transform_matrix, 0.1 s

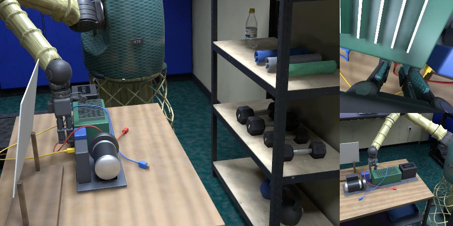R 749 -398 868, 0 0 -100, 99 -11 0, 25. Base. Camera 2350 -498 1530, -90 27 -35, 30 95 -3
matrix: 0.105 0.994 -0.001 0.749 0.994 -0.105 -0.001 -0.398 -0.001 -0.001 -1.000 0.868; gripper: 0.025
base: 0.000 0.000 0.000

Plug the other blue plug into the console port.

matrix: 0.140 0.990 0.016 0.745 0.990 -0.140 -0.009 -0.405 -0.007 0.017 -1.000 0.901
base: 0.000 0.000 0.001
